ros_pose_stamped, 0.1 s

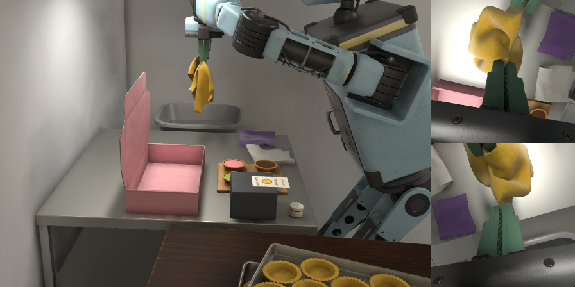R 508 -162 293, 5 37 -93, 100 -10 2, 2. L 511 -83 300, 1 -23 -97, -100 -3 0, 2. Base. Camera 460 1450 580, 0 -94 -35, -100 -1 3
right_pose: {position: {x: 0.5077, y: -0.1618, z: 0.2932}, orientation: {x: -0.725, y: -0.661, z: -0.149, w: 0.122}}
right_gripper: {position: 0.0021}
left_pose: {position: {x: 0.5107, y: -0.0829, z: 0.2998}, orientation: {x: 0.713, y: -0.692, z: 0.084, w: 0.082}}
left_gripper: {position: 0.0020}
base: {forward: 0.0000, left: 0.0000, turn_left: 0.000}

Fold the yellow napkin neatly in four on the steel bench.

right_pose: {position: {x: 0.5060, y: -0.1651, z: 0.3004}, orientation: {x: -0.708, y: -0.684, z: -0.128, w: 0.121}}
right_gripper: {position: 0.0000}
left_pose: {position: {x: 0.5072, y: -0.0847, z: 0.3027}, orientation: {x: 0.697, y: -0.707, z: 0.085, w: 0.086}}
left_gripper: {position: 0.0005}
base: {forward: 0.0000, left: 0.0001, turn_left: 0.000}
